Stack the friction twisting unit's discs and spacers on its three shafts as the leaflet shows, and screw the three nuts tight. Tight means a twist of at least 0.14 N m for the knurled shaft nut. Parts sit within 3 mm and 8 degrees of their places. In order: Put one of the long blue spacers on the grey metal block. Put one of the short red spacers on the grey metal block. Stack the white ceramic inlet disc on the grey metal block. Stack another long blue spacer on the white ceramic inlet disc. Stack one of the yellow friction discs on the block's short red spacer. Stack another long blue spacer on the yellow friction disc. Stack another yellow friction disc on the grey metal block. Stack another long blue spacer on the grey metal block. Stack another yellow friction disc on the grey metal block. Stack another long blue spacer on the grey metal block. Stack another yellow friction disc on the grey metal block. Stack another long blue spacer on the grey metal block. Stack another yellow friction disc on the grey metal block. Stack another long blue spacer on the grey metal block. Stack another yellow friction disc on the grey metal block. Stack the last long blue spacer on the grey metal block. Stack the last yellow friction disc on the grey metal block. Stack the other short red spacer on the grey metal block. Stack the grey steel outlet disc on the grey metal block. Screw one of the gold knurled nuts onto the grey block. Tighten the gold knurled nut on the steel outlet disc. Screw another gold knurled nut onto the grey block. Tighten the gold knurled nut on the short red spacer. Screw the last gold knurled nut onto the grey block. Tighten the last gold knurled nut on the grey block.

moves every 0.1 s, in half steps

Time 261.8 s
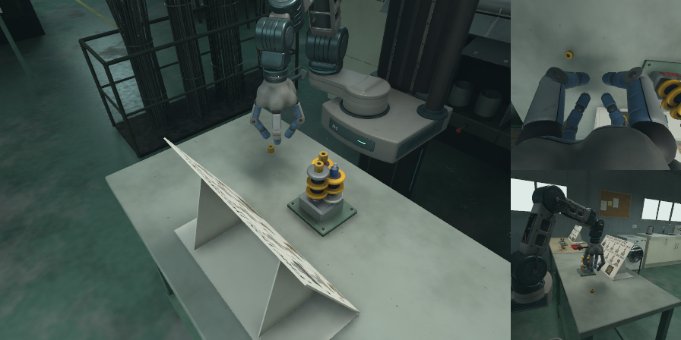C541 R507633445500600500501500400037t500472658i529500657m500528657r472500658e540544505

R484542554500434502500
R486544554500434502500
R488546554500434500500
R492550549500438500500
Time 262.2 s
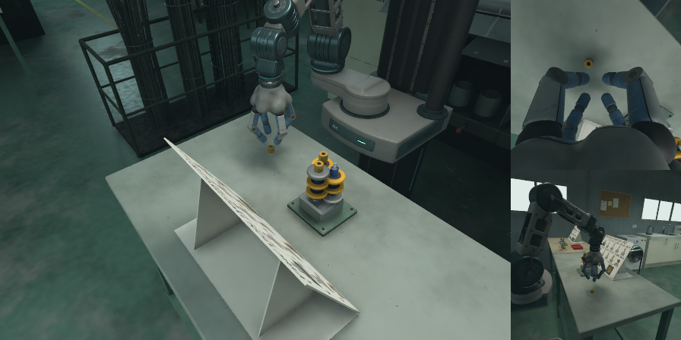C541 R504642456500600500548500412037t500472658i529500657m500528657r472500658e541544509

R494552539500460500500e500510504
R497550528
R500532514500498502500
hold
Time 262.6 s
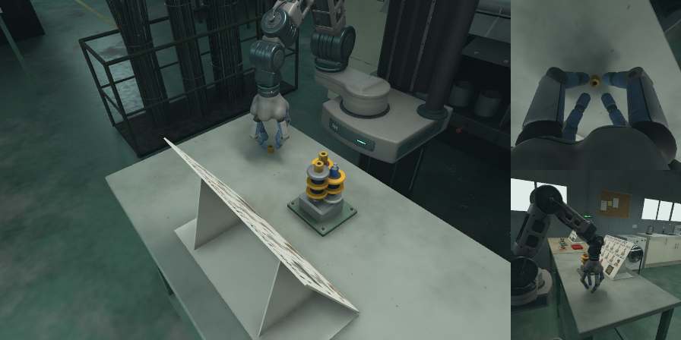C541 R503652462500600500563500422037t500472658i529500657m500528657r472500658e540545509

R500502500
R500500500
hold
R498506500t500511500i489500500m500489500r511500500
